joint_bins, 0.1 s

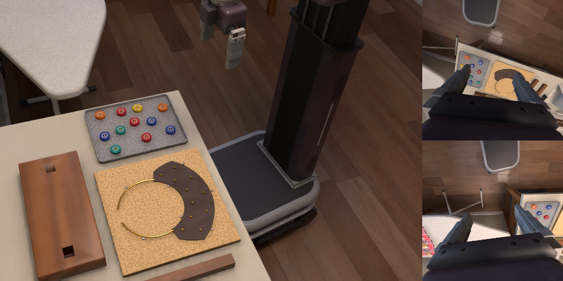R joints -9 23 26 126 0 4 9, 319 -145 234, 0 0 -100, 0 100 0, 94. L joints 1 17 26 117 0 20 -1, 367 194 278, 0 0 -100, 0 100 0, 94. Torso joints 930. Base. Camera 837 880 924, -38 -54 -75, -86 50 7

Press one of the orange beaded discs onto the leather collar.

128 127 128 129 128 127 128 255 128 127 128 129 128 127 128 255 128 139 129 119
